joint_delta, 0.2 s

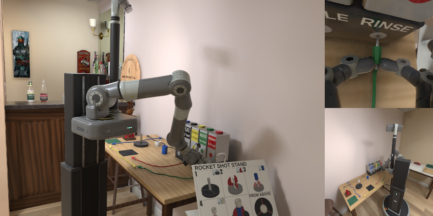R joints -33 72 36 115 45 -63 33, 344 530 32, 45 50 -74, 89 -30 33, 8, tips 0 -20 158, 30 91 178, 0 11 160, -30 91 178. Torso joints 911. Base. Camera 1119 -687 622, -68 72 -15, 72 69 5

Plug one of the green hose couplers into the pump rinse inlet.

R489493501488529512485492t500509495i500502499m500486492r500502500 B500500500
